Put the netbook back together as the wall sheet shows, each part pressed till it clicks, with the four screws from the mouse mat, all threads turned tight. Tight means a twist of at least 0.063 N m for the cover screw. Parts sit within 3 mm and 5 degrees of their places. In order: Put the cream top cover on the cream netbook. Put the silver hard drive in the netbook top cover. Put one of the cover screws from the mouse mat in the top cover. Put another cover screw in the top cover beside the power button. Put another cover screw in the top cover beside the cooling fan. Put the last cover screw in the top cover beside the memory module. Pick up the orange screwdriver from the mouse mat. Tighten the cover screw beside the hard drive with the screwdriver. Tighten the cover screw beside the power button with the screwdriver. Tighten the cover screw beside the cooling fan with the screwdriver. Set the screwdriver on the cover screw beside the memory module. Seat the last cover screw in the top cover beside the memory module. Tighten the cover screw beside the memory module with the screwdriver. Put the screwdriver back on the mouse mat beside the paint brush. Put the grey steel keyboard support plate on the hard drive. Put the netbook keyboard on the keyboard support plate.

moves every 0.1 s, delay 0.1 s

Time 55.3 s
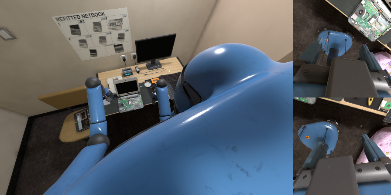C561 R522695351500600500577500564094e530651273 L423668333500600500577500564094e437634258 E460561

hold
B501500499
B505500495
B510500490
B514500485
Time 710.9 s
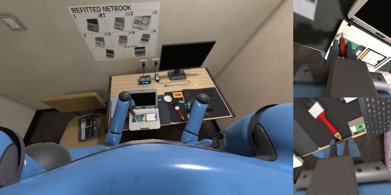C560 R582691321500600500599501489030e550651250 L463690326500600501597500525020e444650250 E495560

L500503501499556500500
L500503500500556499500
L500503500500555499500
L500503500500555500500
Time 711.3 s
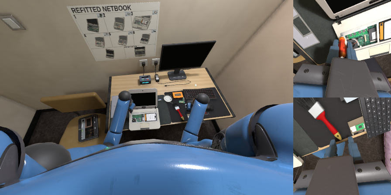C560 R582691321500600500599501489030e550651250 L463691326500600500584500445020e444650251 E495560

L500503500500556500500
L500503500500556500500
L500503500500555500500
L500503500500555500500
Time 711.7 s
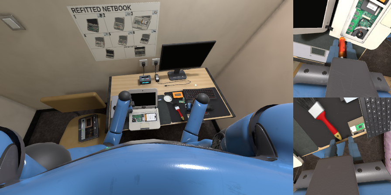C560 R582691321500600500599501489030e550651250 L463691326500600500515500401020e444650251 E495560

L499503500500555500500
L499503500500556500500
L499503500500556500500
L500503500500555500500
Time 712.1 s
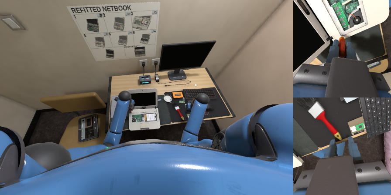C560 R582691321499600500599501489030e550651250 L463691326500600500437500423020e444650251 E495560

L500503500500555500500
L500502500500552500500
L499497500500532499500
L499493500500508499500
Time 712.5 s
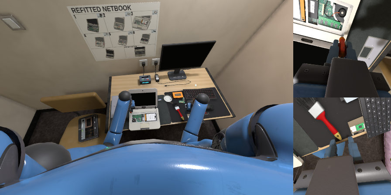C560 R582691321500600500599501489030e550651250 L463691326500600500400500493020e444650251 E495560

L500493500500479500500
L501497500500456501500
L500499500500447500500
L500500500500446500500
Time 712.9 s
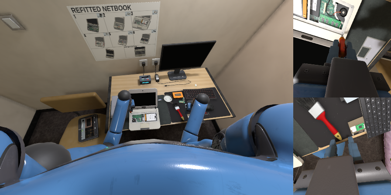C560 R582691321500600500599500489030e550651250 L463688326500600500405500468020e445650251 E495560

L500500500500446500500
L500500500500446500500
L500499500500445500500
L500499500500445500500
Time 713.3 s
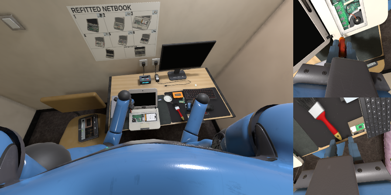C560 R582691321500600500599500489030e550651250 L463689326500600500459500409020e445650251 E495560

L500500500500446500500
L500500500500446500500
L500500500500445500500
L500500500500445500500
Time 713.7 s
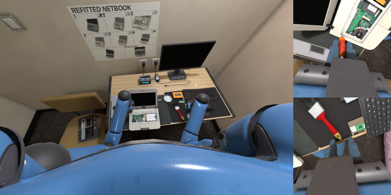C560 R582691321500600500599500489030e550651250 L463689326500600500541500409020e445650251 E495560

L500500499500446500500
L500500499500446500500
L500500500500445500500
L500500500500445500500
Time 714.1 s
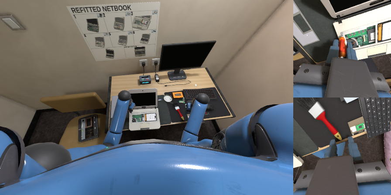C560 R582691321500600500599500489030e550651250 L463689326500600500595500469020e444650250 E495560

L500499500500445500500
L500499500500446499500
L500500500500446499500
L500500500500445500500
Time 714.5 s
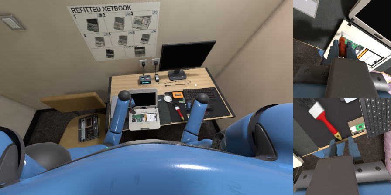C560 R582691321500600500599500489030e550651250 L463689326500600500587500550020e445650251 E495560

L500500500500445500500
L500500500500446500500
L500500500500446500500
L500499500500445500500
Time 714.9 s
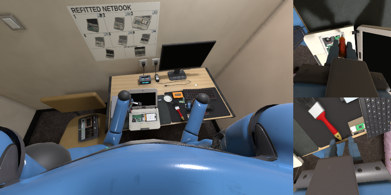C560 R582691321500600500599500489030e550651250 L463689326500600500521500598020e445650251 E495560

L500499500500445500500
L500500500500446500500
L500500500500446500500
L500500499500449500500
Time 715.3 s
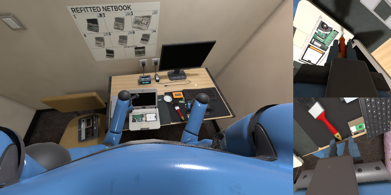C560 R582691321500600500599500489030e550651250 L463689326500600500442500581020e445650251 E495560

L500500499500468500500
L500500500500489500500
hold
hold
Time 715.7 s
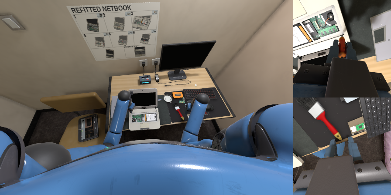C560 R582691321500600500599500489030e550651250 L463689326500600500410500544020e444650250 E495560

L500501500
L500503499
L500504499
L500504499
